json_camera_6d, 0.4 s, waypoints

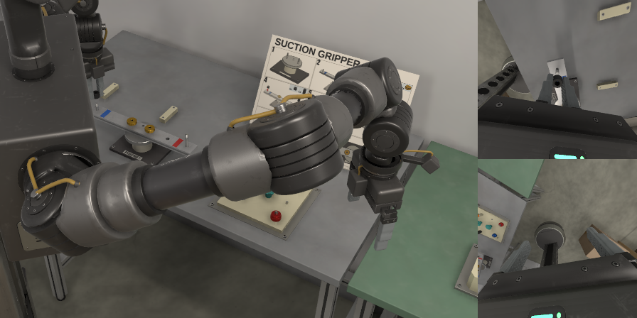R 226 105 1232, -3 74 67, 26 65 -71, 110. L -397 -184 1940, -3 74 67, 83 -35 44, 18. Base. Camera 1311, 3 -74 -67
{"right": {"position": [0.226, 0.105, 1.232], "rotation": [0.964, -0.150, 0.217, 0.262, 0.652, -0.712], "gripper": 0.110}, "left": {"position": [-0.397, -0.184, 1.940], "rotation": [-0.561, -0.567, 0.603, 0.827, -0.354, 0.436], "gripper": 0.018}, "base": [0.000, 0.000, 0.000]}

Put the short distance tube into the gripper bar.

{"right": {"position": [0.226, 0.105, 1.232], "rotation": [0.964, -0.151, 0.217, 0.262, 0.651, -0.712], "gripper": 0.110}, "left": {"position": [-0.398, -0.177, 1.949], "rotation": [-0.567, -0.565, 0.599, 0.823, -0.358, 0.441], "gripper": 0.000}, "base": [0.000, 0.000, 0.000]}
